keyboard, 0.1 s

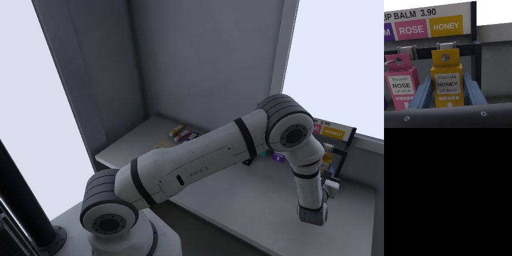R 442 621 645, 51 0 86, 86 1 -51, 45. Base. Camera 1594, -2 57 82, 100 4 0

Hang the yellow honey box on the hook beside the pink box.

> d1 f1 w2 x3
